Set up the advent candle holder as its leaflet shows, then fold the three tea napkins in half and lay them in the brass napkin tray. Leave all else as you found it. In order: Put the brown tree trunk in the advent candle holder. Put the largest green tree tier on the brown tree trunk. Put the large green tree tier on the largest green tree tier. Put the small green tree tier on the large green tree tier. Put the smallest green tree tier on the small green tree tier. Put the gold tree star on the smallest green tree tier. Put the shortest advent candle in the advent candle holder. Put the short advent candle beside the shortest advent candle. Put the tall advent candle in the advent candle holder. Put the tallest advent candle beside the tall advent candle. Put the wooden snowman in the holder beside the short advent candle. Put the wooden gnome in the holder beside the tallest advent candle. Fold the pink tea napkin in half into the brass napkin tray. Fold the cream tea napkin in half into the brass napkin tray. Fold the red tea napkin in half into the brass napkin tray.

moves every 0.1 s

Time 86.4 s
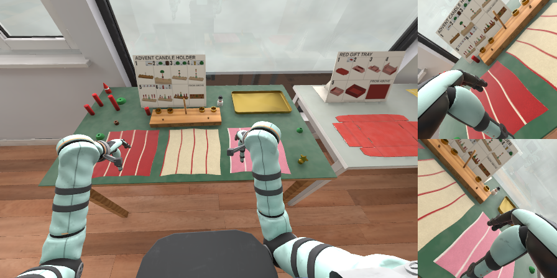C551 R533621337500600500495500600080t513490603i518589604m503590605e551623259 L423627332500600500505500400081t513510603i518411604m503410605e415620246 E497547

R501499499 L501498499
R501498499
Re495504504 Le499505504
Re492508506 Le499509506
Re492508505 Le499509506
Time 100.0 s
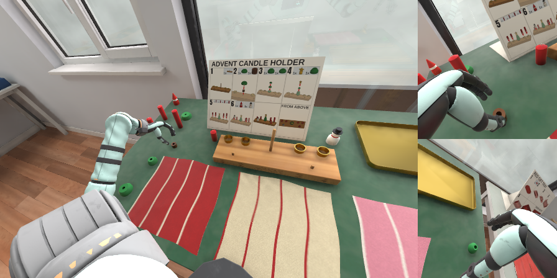C545 R659588256500600500583500555080t513490603i518589604m503590605e605594202 L442614369540591486466500406040t513487605i518435605m504434605e402603288 E542536

Le474473496
Le480477497
hold
hold
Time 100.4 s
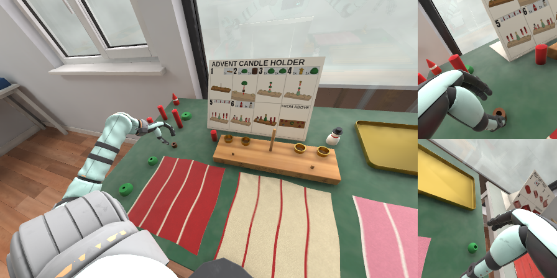C545 R660588257500600500583500555080t513490603i518589604m503590605e606594202 L442614369540591486466500406040t513487605i518435605m504434605e394595287 E542536

hold
L500500499
L500503499
L500505499
L501507499
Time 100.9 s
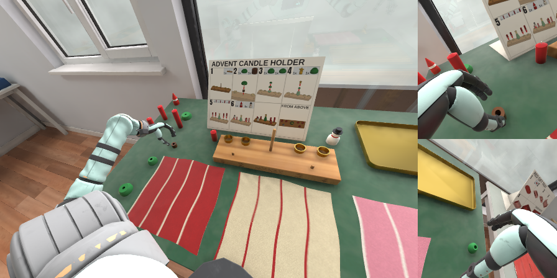C545 R660588257500600500583500555080t513490603i518589604m503590605e606594202 L442616369540591486466500406040t513487605i518435605m504434605e394596286 E542536

L501510499
L500512499
L500511499
L501508499
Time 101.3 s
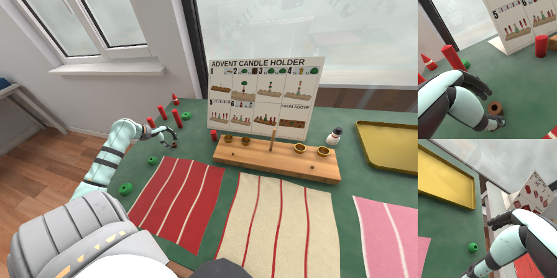C545 R660588256500600500583500555080t513490603i518589604m503590605e606594202 L442621369540591486466500406040t513487605i518435605m504434605e396598285 E542536

L501506499
L500504499
hold
hold
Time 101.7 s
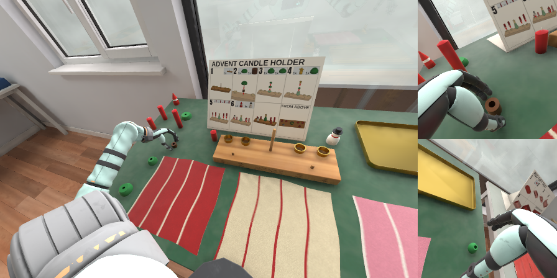C545 R660588256500600500583500555080t513490603i518589604m503590605e606594202 L442624369540591486466500406040t513487605i518435605m504434605e397600285 E542536

hold
L500499499
L501500499t500496499i500502500m500502500
Lt500494499i500505500m500505500
hold
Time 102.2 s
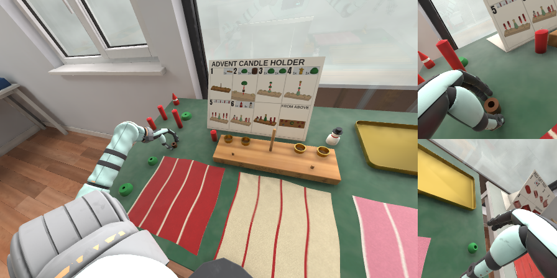C545 R660588257500600500583500555080t513490603i518589604m503590605e606594202 L443624369540591486466500406033t513483604i518438605m504437605e397600285 E542536

Lt500496500i500504500m500504500
Lt500497500i500504500m500504500
Lt500497500i500504500m500504500
Lt500497500i500504500m500504500
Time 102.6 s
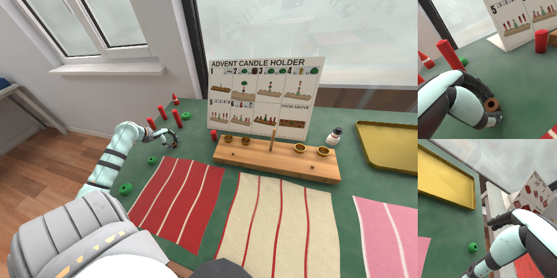C545 R660588257500600500583500555080t513490603i518589604m503590605e606594202 L442624369540591486466500406025t513479604i518442605m504441605e397600285 E542536

Lt500497500i500504500m500504500
Lt500497500i500504500m500504500
Lt500497500i500504500m500504500
Lt500501500i500499500m500504500
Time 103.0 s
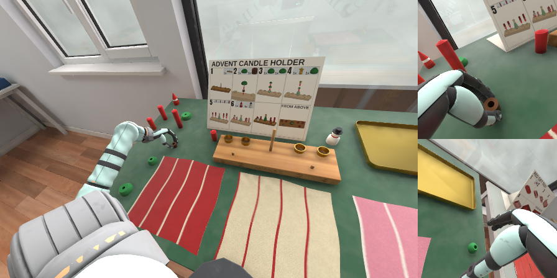C545 R660588257500600500583500555080t513490603i518589604m503590605e606594202 L442624369540591486466500406020t513478604i518446605m504445605e397600285 E542536

Lt500499500i500501500m499500500
Lt500493499i500504499m500501500
Lt501487497i500508498m500502499
Lt501486496i500508498m500503499
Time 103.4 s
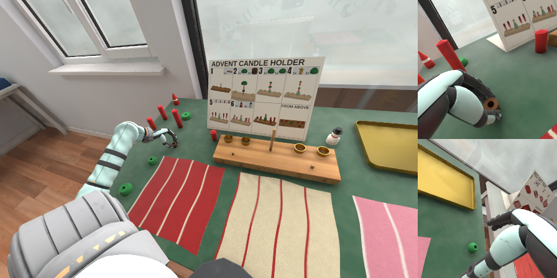C545 R660588257500600500583500555080t513490603i518589604m503590605e606594202 L442624369540591486466500406018t513476604i518446605m504445605e397600285 E542536

Lt501486496i499509497m500505498
hold
hold
hold
hold
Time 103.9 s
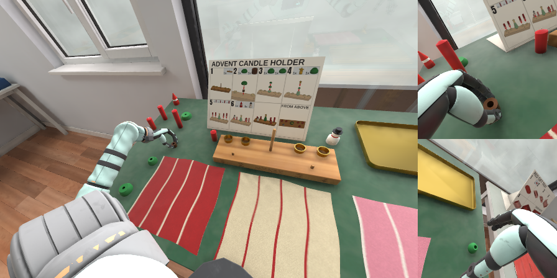C545 R660588257500600500583500555080t513490603i518589604m503590605e605594202 L442624369540591486466500406017t513476604i517447605m503446605e397600285 E542536

L499493499
L499485499
L500477499
L502472499
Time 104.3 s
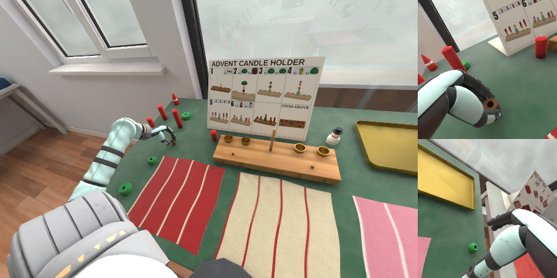C545 R660588256500600500583500555080t513490603i518589604m503590605e606594202 L442619369540591486466500406017t513476604i517447605m503446605e395597286 E542536

L508467497500501500500
L517464494500502500500e494484512
L526469492500504500500
L533475491500506499500
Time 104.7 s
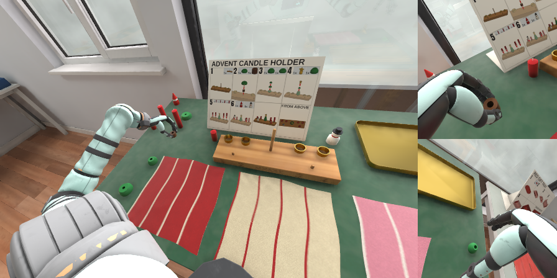C545 R660588256500600500583500555080t513490603i518589604m503590605e606594202 L450605367539591485463500407017t513476604i517447605m503446605e392589291 E542536

L537479489500507499500
L538482488500507500500
L538483489500507500500t500487497e507491521
L538482489500506499500e510491523
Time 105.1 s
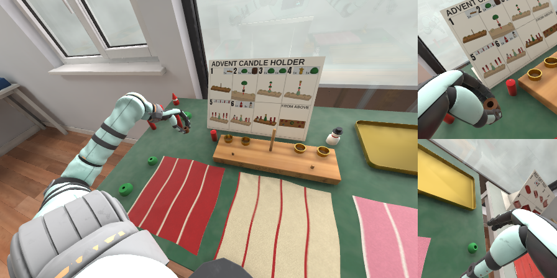C545 R659588256500600500583500555080t513490603i518589604m503590605e606594202 L466597363537591480453500412017t513476604i517447605m503446605e393584299 E542536

L538482489500506499500e510488524
L538483488500507499500e512486525
L539483488500507499500e514485526
L539483489500506499500e516484527
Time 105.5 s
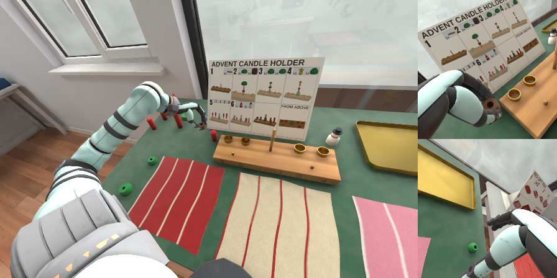C545 R660588257500600500583500555080t513490603i518589604m503590605e605594202 L482591358535591477446500416017t513476605i517447605m503446605e398578310 E542536

L538484489500506499500e518484527
L539485488500507499500e522485527
L540487488500507499500e525487526
L540489489500506499500e528491525
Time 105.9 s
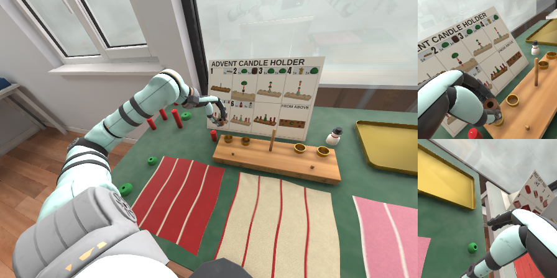C545 R659588256500600500583500555080t513490603i518589604m503590605e605594202 L502585353532591473437499423017t513476605i517447605m503446605e407570321 E542536

L540492488501506499500e531496524
L541495488501507499500e535502522
L542498489500507499500e539508520
L541500489500506499500e541511517
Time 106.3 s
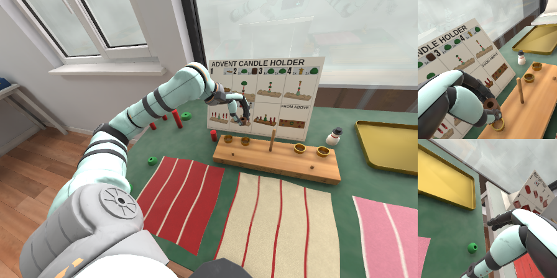C545 R659588256500600500583500555080t513490603i518589604m503590605e605594202 L520583348529591470429500429017t513476605i517447605m503446605e421570331 E542536

L536500489500506499500e537511513
L529499491500505499500e531509509
L521500493500503499500
L515499495500502499500
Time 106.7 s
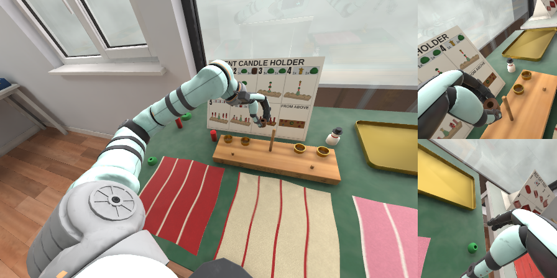C545 R659588256500600500583500555080t513490603i518589604m503590605e605594202 L533584344527591468424499434017t513476605i517447605m503446605e434573335 E542536

L508498497
L502499498
hold
hold
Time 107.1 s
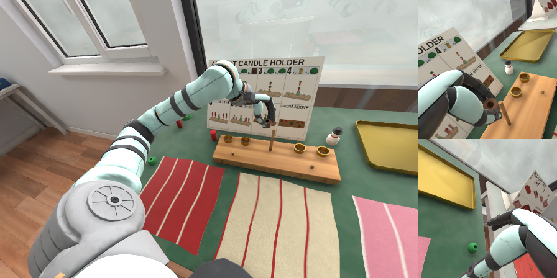C545 R659588256500600500583500555080t513490603i518589604m503590605e605594202 L535584343527591468424500435017t513476605i517447605m503446605e437573336 E542536

hold
L501499499
L503499499501500500500
L506499499501500501500
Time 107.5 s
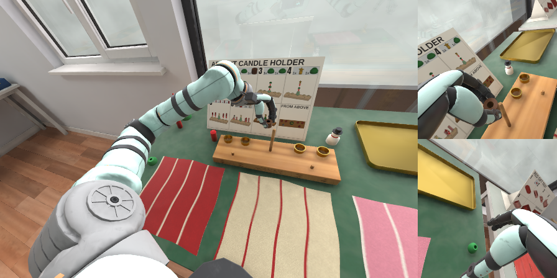C545 R659588256500600500583500555080t513490603i518589604m503590605e605594202 L536584343527591468424500435017t513476605i517447605m503446605e437574336 E542536

L508499499
L509500498501500501500
R499498499 L510501498501500502500
L508503498
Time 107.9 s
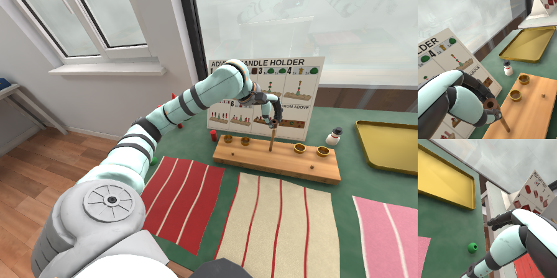C545 R659588256500600500583500555080t513490603i518589604m503590605e605594202 L541585343525592469424499435017t513476605i517447605m503446605e442573337 E542536

L504505499
L501504499
L500503499
L499502499
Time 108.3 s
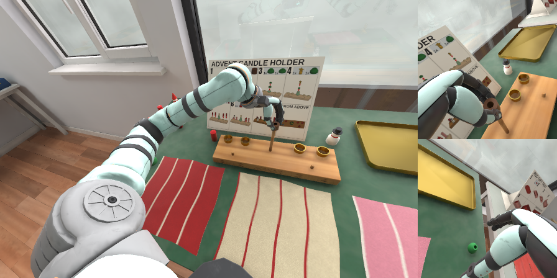C545 R659588256500600500583500555080t513490603i518589604m503590605e605594202 L542588343525592469424499435017t513476605i517447605m503446605e443575337 E542536

L499501499
L499501499
L499502499
L499502500
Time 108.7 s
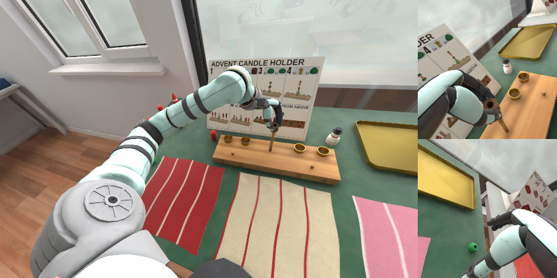C545 R659588256500600500583500555080t513490603i518589604m503590605e605594202 L541589343525592469424499435017t513476605i517447605m503446605e443576337 E542536

L499501500
L500502499
L500503499t501486495i500508498
L499503499
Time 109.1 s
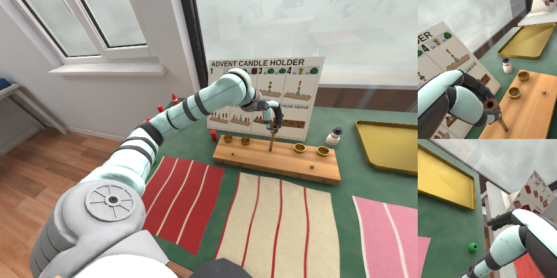C545 R659588256500600500583500555080t513490603i518589604m503590605e605594202 L541591343525592469424499435017t513476604i517447605m503446605e443577336 E542536

L499503499
L499502499
L499501499
L500500499
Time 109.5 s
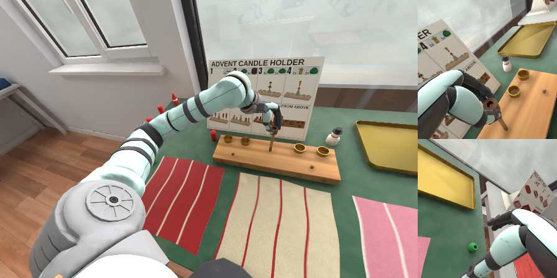C545 R659588256500600500583500555080t513490603i518589604m503590605e605594202 L541592343525592469424499435017t513476604i518447605m503446605e443578336 E542536

hold
hold
L499501500
L499503500
L499506499
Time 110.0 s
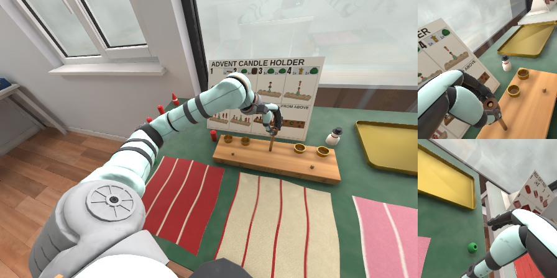C545 R659588256500600500583500555080t513490603i518589604m503590605e605594202 L541593343525592469424499435017t513476604i518447605m503446605e443578336 E542536

L499508499
L499511499
L500513499
L500513500e502512495
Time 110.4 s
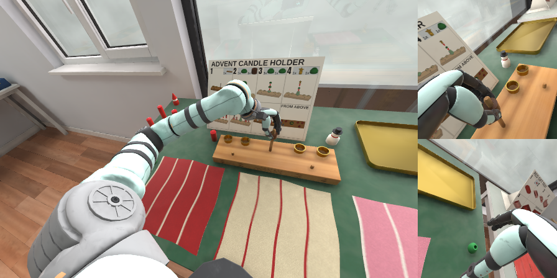C545 R659588256500600500583500555080t513490603i518589604m503590605e605594202 L541599343525592469424499435017t513476604i518447605m503446605e442581334 E542536

L499513499e502512495
L499513499e501511495
L499514499
L499514500
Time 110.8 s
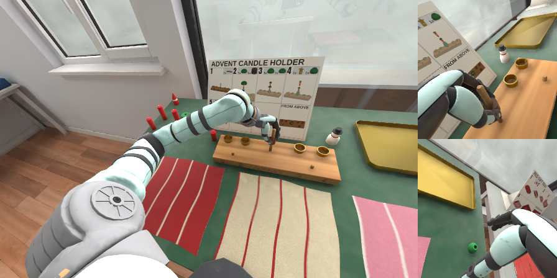C545 R659588256500600500583500555080t513490603i518589604m503590605e605594202 L541605343525592469424499435017t513476604i518447605m503446605e441586332 E542536

L499514500
L500513499
L500513499
L499511500
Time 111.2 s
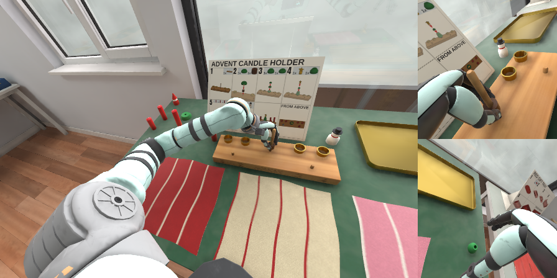C545 R659588256500600500583500555080t513490603i518589604m503590605e605594202 L542611343525592469424499435017t513476604i518447605m503446605e441590330 E542536

L499509499
L500507499
L500504499
L499501499
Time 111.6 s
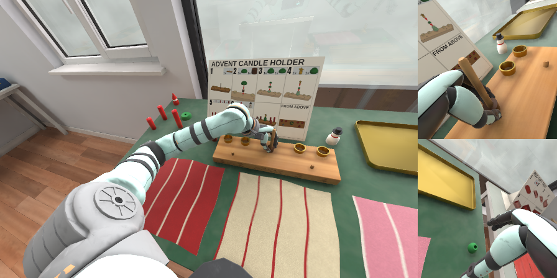C545 R659588256500600500583500555080t513490603i518589604m503590605e605594202 L542616343525592469424499435017t513476604i518447605m503446605e441592329 E542536

hold
hold
hold
Lt500493499i500504499m500502500
Lt500501500i500501500m500501500
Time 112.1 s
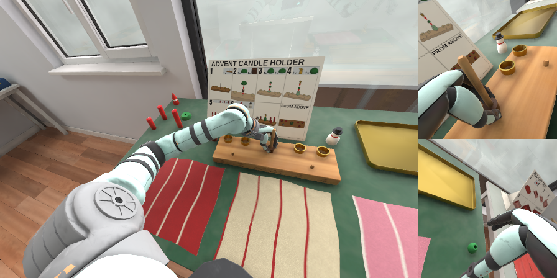C545 R659588256500600500583500555080t513490603i518589604m503590605e605594202 L541616343525592469424499435017t513476604i518447605m503445605e441592328 E542536

Li500499500m500499500
Lt500501500i500498500m500498500
Lt500501500i500497500m500497500
Lt500502500i500497500m500497500
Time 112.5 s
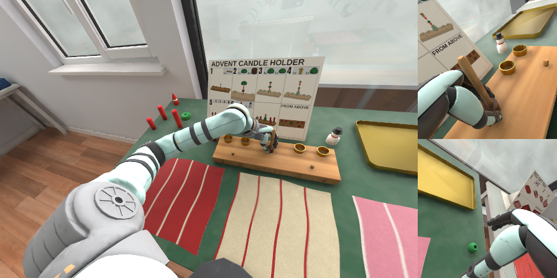C545 R659588256500600500583500555080t513490603i518589604m503590605e605594202 L541616343525592469424499435022t512478604i518445606m503443605e441592328 E542536

Lt500508500i500491500m500492500
Lt500510500i500489500m500490500
hold
hold
